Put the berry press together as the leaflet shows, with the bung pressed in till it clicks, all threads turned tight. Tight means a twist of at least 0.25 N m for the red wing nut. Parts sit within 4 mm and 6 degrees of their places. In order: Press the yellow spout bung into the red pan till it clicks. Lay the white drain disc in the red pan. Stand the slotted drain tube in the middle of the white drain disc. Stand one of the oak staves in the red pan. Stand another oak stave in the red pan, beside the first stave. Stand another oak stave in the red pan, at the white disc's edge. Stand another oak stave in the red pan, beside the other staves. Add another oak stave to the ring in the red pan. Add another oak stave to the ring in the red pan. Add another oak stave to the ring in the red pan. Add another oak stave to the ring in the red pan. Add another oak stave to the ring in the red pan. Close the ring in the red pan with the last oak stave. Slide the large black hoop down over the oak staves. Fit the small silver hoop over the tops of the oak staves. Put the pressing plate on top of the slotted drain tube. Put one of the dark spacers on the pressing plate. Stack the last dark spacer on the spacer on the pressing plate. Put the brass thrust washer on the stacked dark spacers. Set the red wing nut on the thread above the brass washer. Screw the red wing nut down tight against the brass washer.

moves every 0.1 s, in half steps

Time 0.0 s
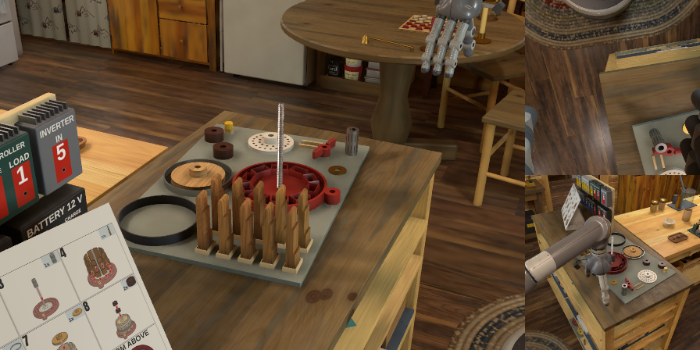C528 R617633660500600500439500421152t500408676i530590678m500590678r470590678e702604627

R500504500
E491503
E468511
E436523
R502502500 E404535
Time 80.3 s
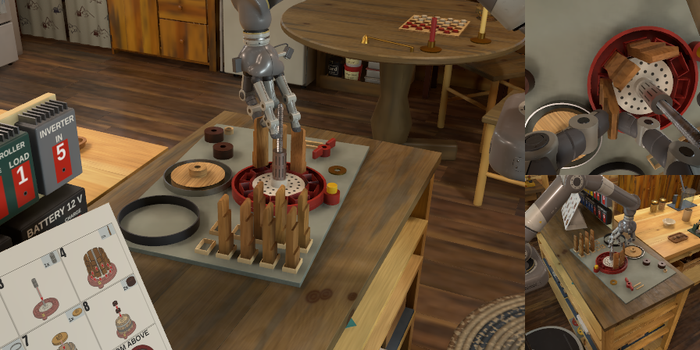C528 R499659622505600493558491419003t500486675i530595676m500513677r470596676e576545594

R500518497e506500513
R501518502e502502511
R500522500e499504508
R502526499
hold
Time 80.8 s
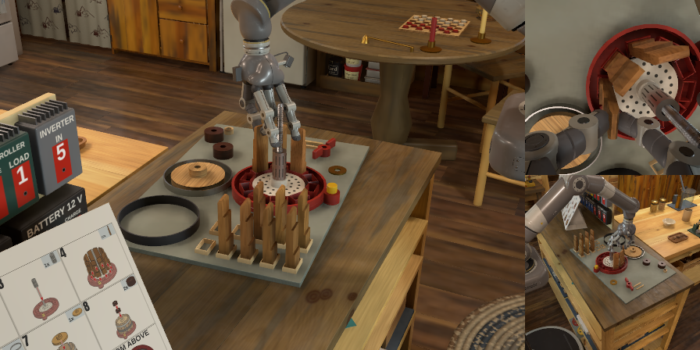C528 R499664622505600493558491419003t500486675i530595676m500513677r470596676e575547597

R501506502
hold
R500502500
Rt500513494m500479490
Rt500504498m500493497
Rt500499500m500501500
Rt500498500m500502500
Rt500497500m500503500
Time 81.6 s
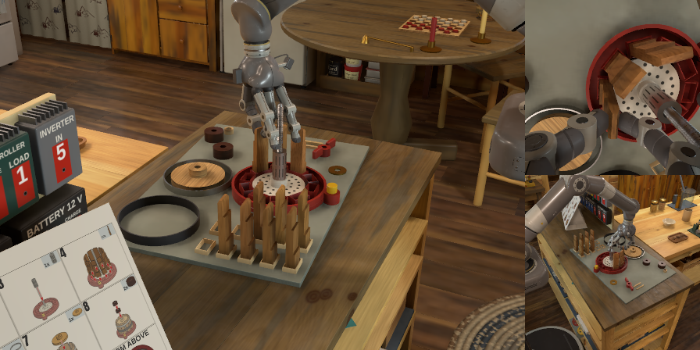C528 R499665622505600493558491419008t500484675i530595676m500515678r470596676e575547597

Rt500496500m500503500
hold
Rt500497500i500510495r500510495
R500498500t500498500i500517491m500501500r500517490
R500472500t500498500i500517491m500501500r500517490
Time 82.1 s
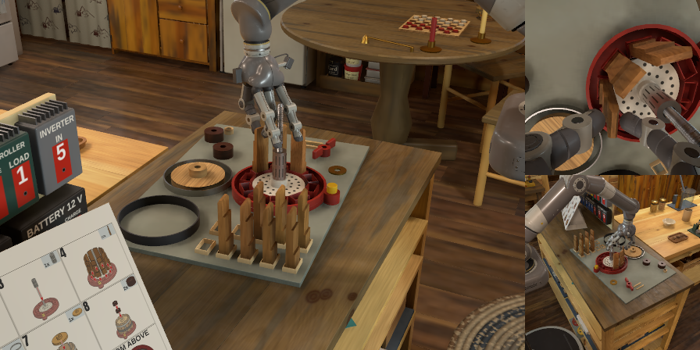C528 R499664622506600493558491419015t500480675i530606670m500518678r470607670e575547597

R499442498500502500500i500516489m500501500r500514490
R499416490500510500500i500514489r500513490
R495406476500524500500i500511491r500510491
R487426445500552500500r500507494
R481460416500574500500i500504497m500501500r500504497
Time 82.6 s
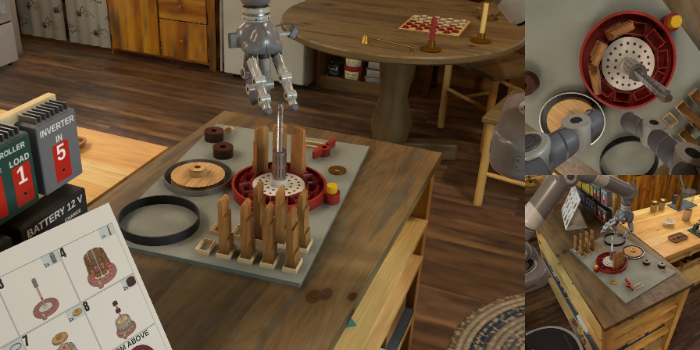C528 R497644616503600492539492408017t500479676i530623658m500519678r470622659e581538591

R480492406502582499500
R480510409499582498500e496488437
R481518413500580500500
R481518413500580500500
R482516412500580500500
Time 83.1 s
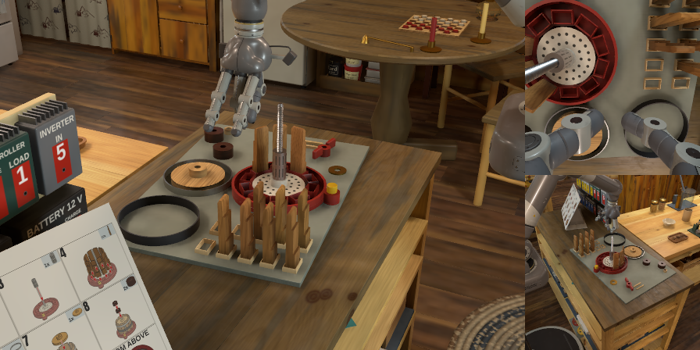C528 R491645588497600493456492411017t500479676i530625657m500520678r470625657e580535574

R482516412500580500500
R481518411500580500500
R481518411500580500500
R480516412500580500500
R480516412501582502500e497518423
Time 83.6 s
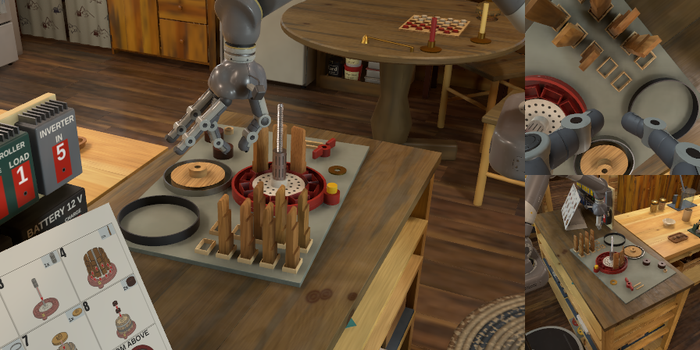C528 R486649564493600497406493467017t500479676i530625657m500520678r470625657e578537556

R480518409501582502500e498524418
R481518411498580501500e496528422
R482518418498576501500e495530430
R486528441500554500500
R494544471500526500500
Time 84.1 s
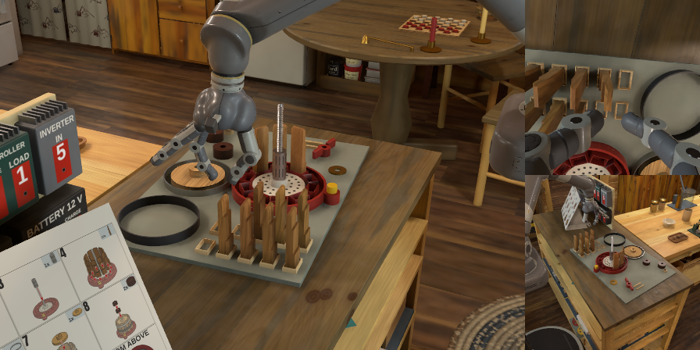C528 R481655543493600502405493530017t500479676i530625657m500520678r470625657e576546537

R499540493
R501520502
hold
hold
R500504500500502500500
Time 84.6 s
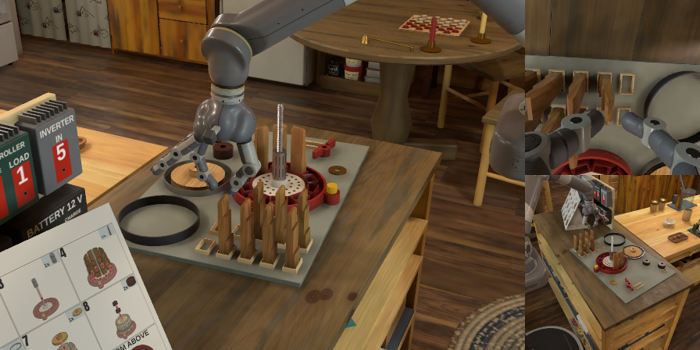C528 R481659543493600502405492531017t500479676i530625657m500520678r470625657e575548535

R498522501
R500538500501502502500
R500540500
R500532500t500503500m500497500
R501518502t500504500m500496500
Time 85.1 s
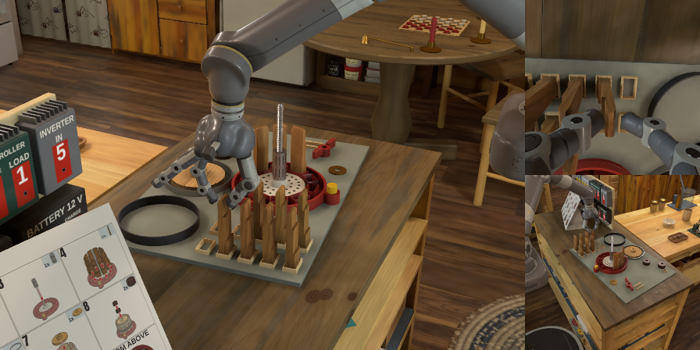C528 R481667543492600503406492533015t500480675i530625657m500519678r470625657e573552535

R501508502
Rt500504500m500496500
Rt500504500m500496500
Rt500504500m500496500
Rt500499500m500499500
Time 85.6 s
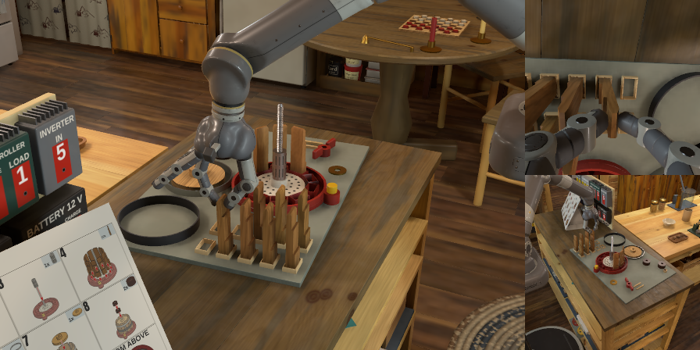C528 R481667543492600503406492533007t500484676i530625657m500515678r470625657e572552535

R500498500t500506497i500496503m500489495r500498502
R500474500t500513494i500493506m500479490r500495505
R501442502t500518492i500493506m500473486r500492507
R505410506500498500500i500492506m500475487r500492507
R509394513500496500500t500517492i500492506m500474487r500492506
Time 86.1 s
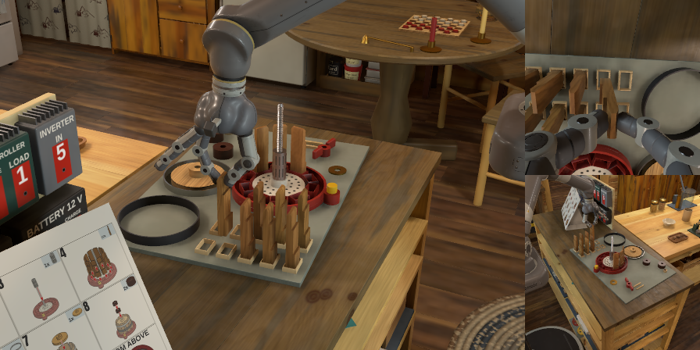C528 R481652544492600503406491532004t500485675i530616664m500512677r470617664e576546536

R518392530500494500500i500492506r500492506
R531400545499490498500i500492505r500493505
R544416563500484497500i500492505r500493505e548444535
R552434579502480499500i500492505r500496503e552446539
R560456588500478500500i500492505e553448546
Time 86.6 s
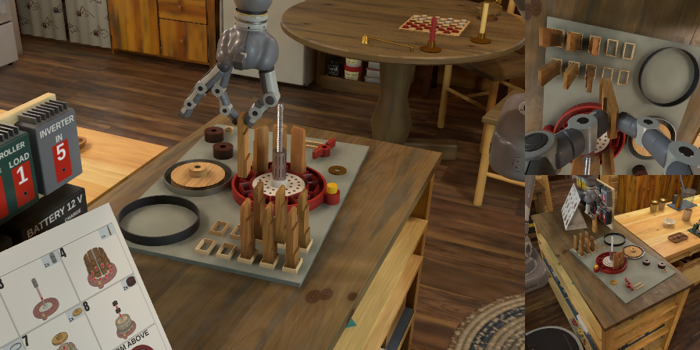C528 R492629560491600502402491518004t500485675i530604672m500512677r470608671e590530545

R565474597500476500500i500492504r500500499
R565488600502474499500
R566500599502474499500
R565512597502476499500i500496501
R565520597500476500500
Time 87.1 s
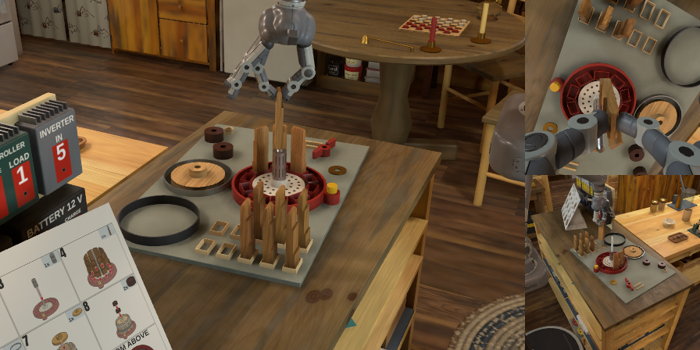C528 R510627587490600499401490494003t500485675i530595676m500512677r470602674e602520559

R564530595500476500500
R563540594502476499500
R559554587502478499500
R552568579500482500500e488506526
R534586552500488500500
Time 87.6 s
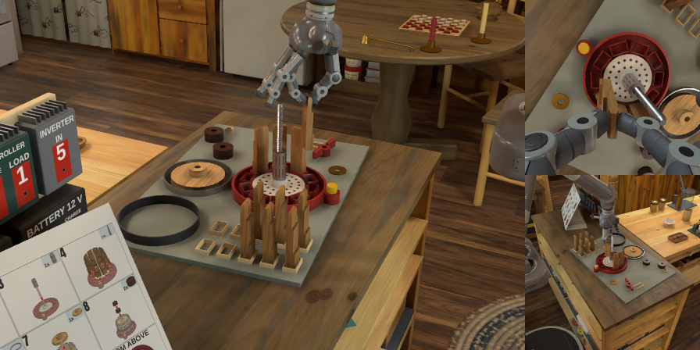C528 R526642611490599497404490474003t500485675i530594676m500512677r470602674e604519569

R518598527502494499500
R507586508
R501560502
R502530499
hold
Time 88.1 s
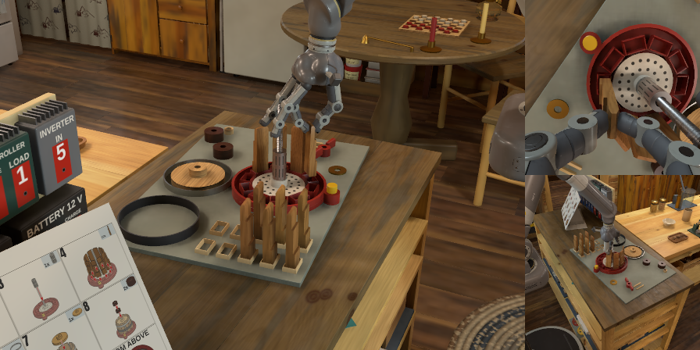C528 R528658612491600497404491472003t500485675i530594676m500512677r470602674e594524572

R500502500
hold
hold
hold
R500508497500498500500
R500514497500496500500
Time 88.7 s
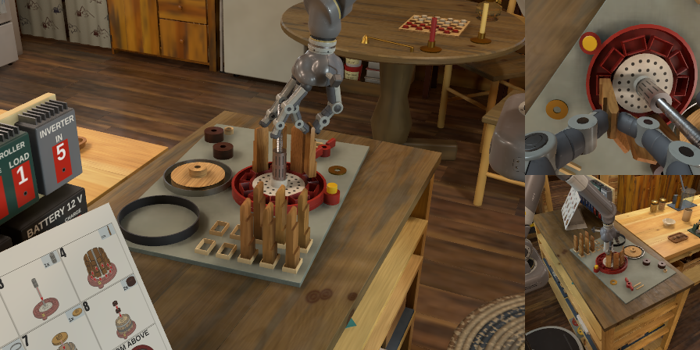C528 R528659612491600497405490471003t500485675i530594676m500512677r470602674e594525572

R499518498
R500520500
R502524499
R500524500
R500516500
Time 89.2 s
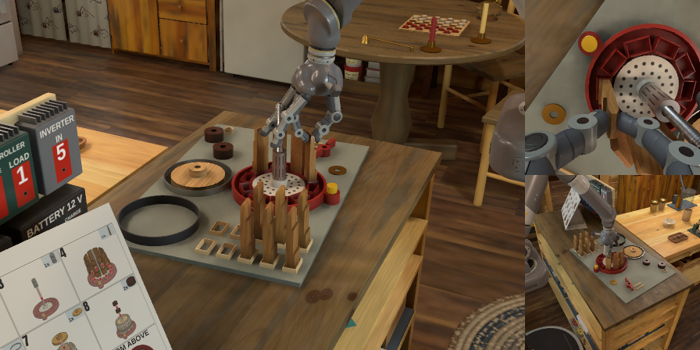C528 R528664612491600497405491471003t500486675i530594676m500512677r470602674e591527573

R500506500
hold
hold
Rt500513494m500480491r500505497
Rt500504498m500493497r500502499
Rt500499500m500501500r500501500
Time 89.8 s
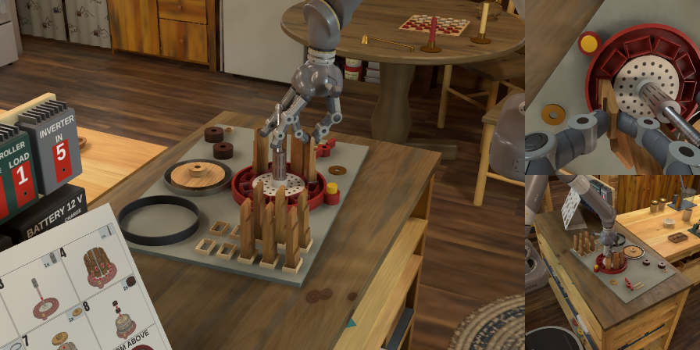C528 R528665612491600497405491471004t500485675i530594676m500513677r470603673e591527574

Rt500498500m500502500
Rt500497500m500503500
Rt500497500r500498501
Rt500497500i500506498m500502500r500503498
Ri500513494m500502500r500510494
R500498500t500498500i500520489m500502500r500514491
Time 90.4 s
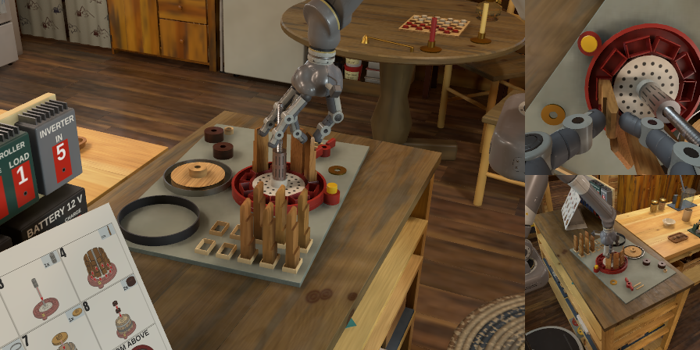C528 R528664612491600497405490471013t500481675i530602673m500517677r470607671e591527574

R500476500t500498501i500518488m500502501r500516488
R499448498i500516489r500513490
R497422490500504500500i500511491
R489412475499508498500t500499500i500508494m500501500r500509492
R473430447500516497500r500505496e531480460
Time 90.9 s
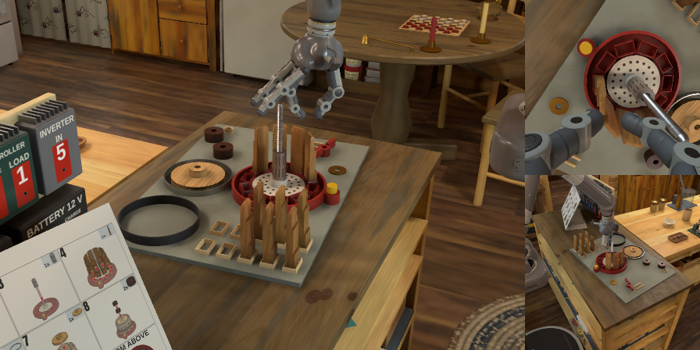C528 R526646608490600497404490475017t500479676i530624658m500519678r470621660e600521570

R455460420500526497500r500504496
R446494404500530497500
R448516403500532500500
R449526404500532500500r500501499
R449526401500532500500
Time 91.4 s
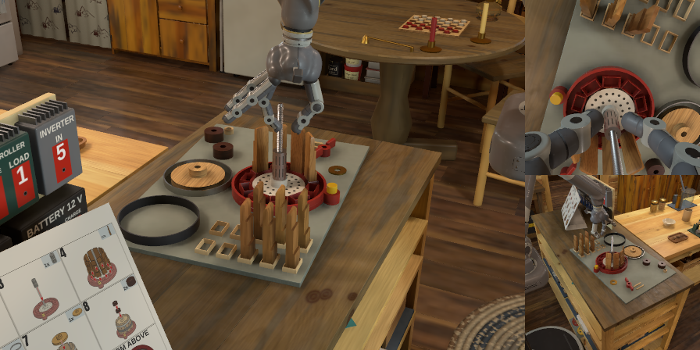C528 R512647582492600501400492505018t500478676i530624657m500520678r470625657e596524557

R448526400500530500500e469530440
R449526404500530500500e471534438
R451528410498530501500e472536443
R456530419498526501500
R474540448498516501500
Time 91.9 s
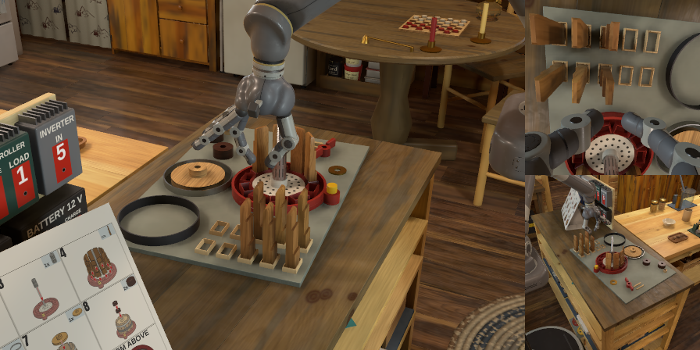C528 R499654558493600503405492531018t500478676i530624657m500520678r470625657e587534540

R491546481
R499530498
R500510503
R501502502500500500500
hold
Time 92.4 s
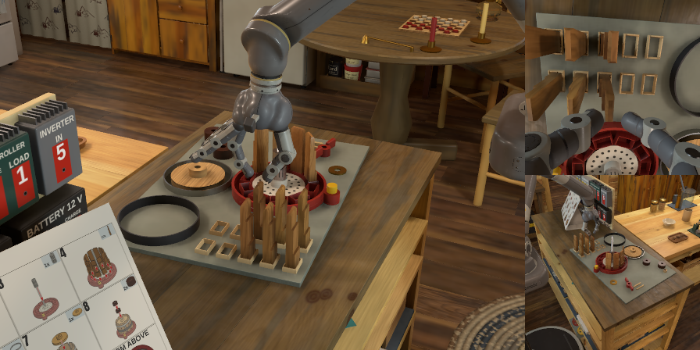C528 R498659557493600503406492532018t500478676i530624657m500520678r470625657e584537539

hold
R500520503
R498538501
R498542501
R500532500498500501500t500504500m500495500
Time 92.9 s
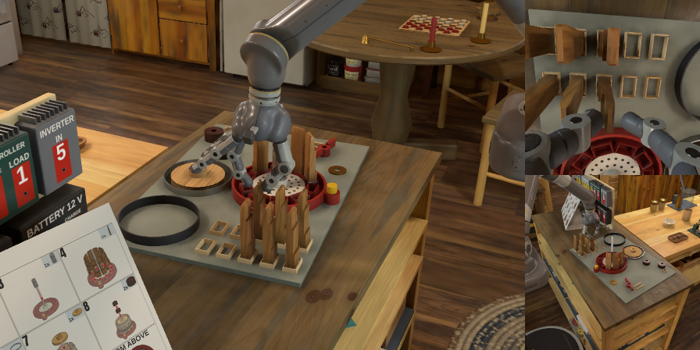C528 R498666557493600503406493532018t500478676i530624657m500520678r470625657e581540538

R503518500t500505500
R501508502m500495500
Rt500505500m500494500
Rt500505500m500495500
Rt500501500m500499500
Rt500506497i500499501m500489495r500497503
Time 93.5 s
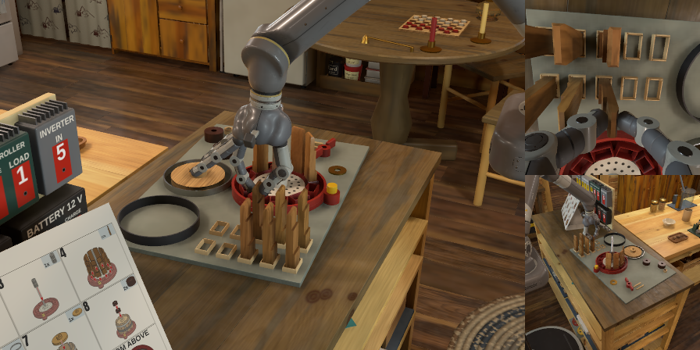C528 R498667557492600502406492532007t500484676i530624657m500514679r470625657e581540539

Rt500513494i500495504m500478489r500493506
Rt500518491i500491507m500471484r500493506
R500486500i500492507m500472486r500492506
R500458500t500518492i500492506m500472486r500492506
R501428504500508500500t500517492i500492506r500492506
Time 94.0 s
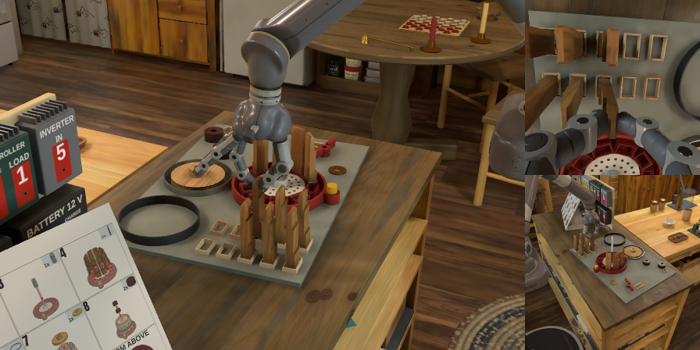C528 R498663557492600502406492532003t500485675i530615665m500512678r470615664e582538539

R500404513500520500500i500492505r500492505
R497404524500540500500i500492505r500492505
R496420541502566499500i500493504r500492505e519490486
R495444552502584499500i500493504r500492505e503506479
R492466555500592500500i500494503r500492505e489518481
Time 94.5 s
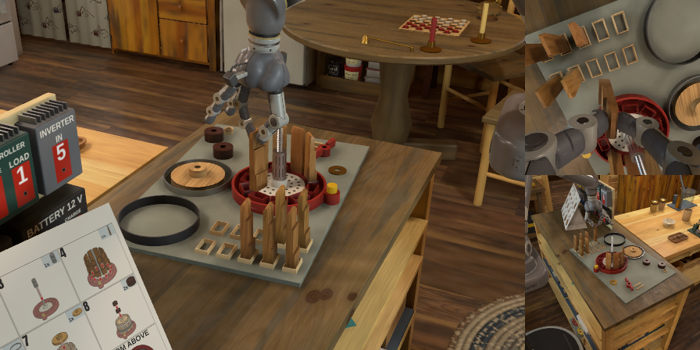C528 R497640566494600506432491573003t500485675i530604672m500512678r470603672e589533537

R491480558500592500500i500495503r500494503
R493486556502590499500i500495502
R493490556502592499500
R493494556500592500500r500498500
R494498558500590500500i500497501r500498501
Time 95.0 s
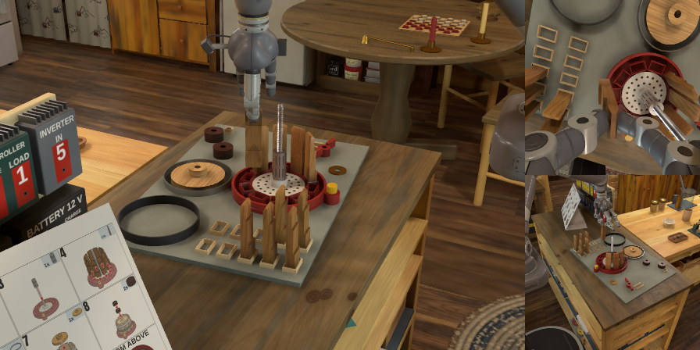C528 R495636581501600508514491599003t500485675i530597675m500512678r470597675e581542535

R494504558502590499500
R491510558502592499500
R491514558500592500500e454552514
R494520558500590500500
R494524558500590500500
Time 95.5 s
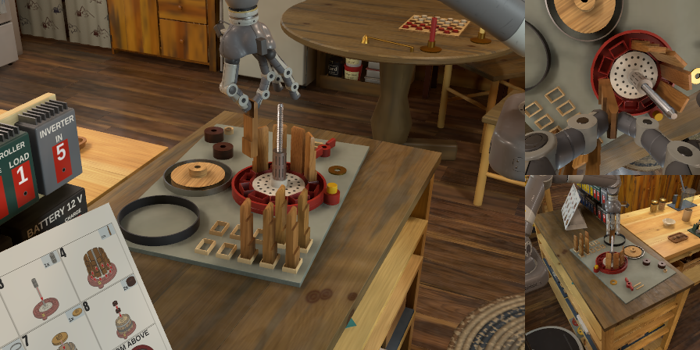C528 R494638597508600504585491552003t500485675i530595676m500512678r470596676e568556538

R494528558500590500500
R496530559500590500500
R496542554500582500500
R497562542500566500500
R498570525500542500500
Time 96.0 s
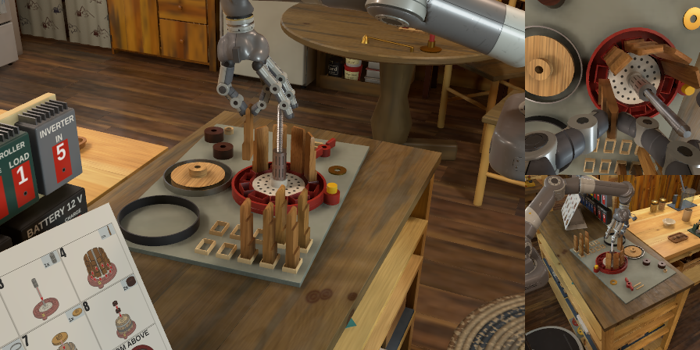C528 R492649611510599497596490475003t500485675i530594676m500512678r470595676e558571547

R499562511501518502500
R501542502
R502520499
hold
hold
hold
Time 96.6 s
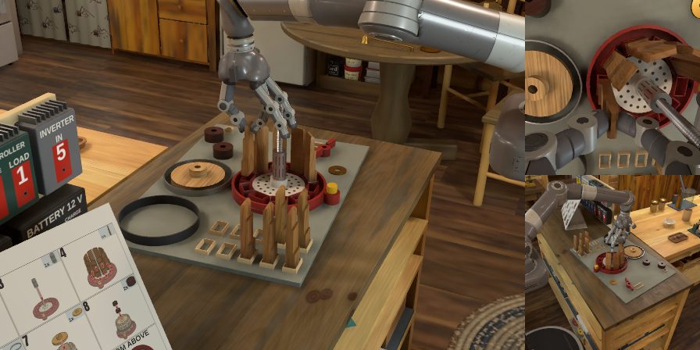C528 R492658613509600497594490468003t500485675i530594676m500512678r470595676e556577547

hold
R500508500502498499500
R500514500503498497500
R500518500
R502520499e496512495
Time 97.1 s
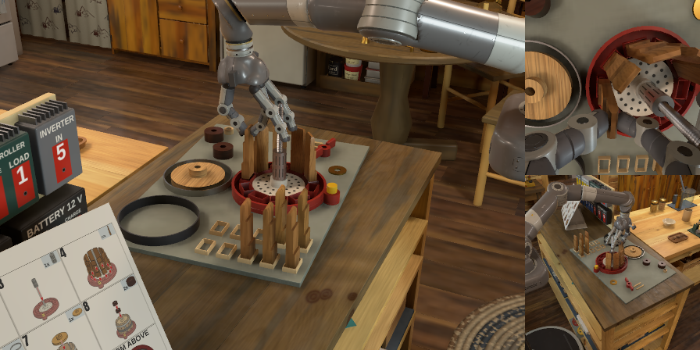C528 R492661613510599498594490468003t500485675i530594676m500512678r470595676e556578546

R502522499
R500522500
R500516500
hold
hold
hold
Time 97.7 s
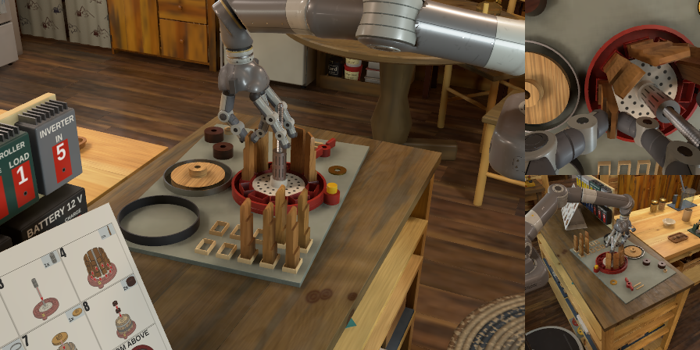C528 R492665613510599498594490468004t500485675i530594676m500512678r470595676e555581546

Rt500509497m500485494
Rt500500499m500499500
Rt500498500m500501500
Rt500497500m500502500
Rt500497500m500503500
Rt500497500m500504500
Ri500502499r500502499
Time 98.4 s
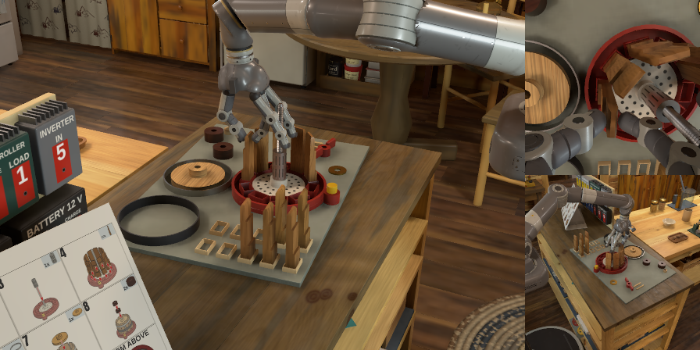C528 R492664613510599498594490468013t500481675i530594676m500517678r470595676e555581546

Rt500498500i500515492m500503500r500515492
Ri500517491r500517490
Ri500517490r500516490
R500488500i500515490m500501500r500514490
R500460500t500499501i500513490r500513490
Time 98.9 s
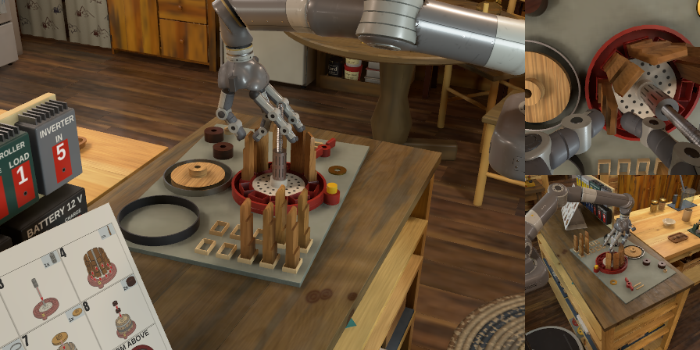C528 R492662613510599498594490468016t500479675i530617664m500519678r470617664e555580546

R502430496500496500500i500510492
R501406489500486500500
R501406473500466500500r500503497
R499420450500440500500
R501446433499422498500i500501499r500501499
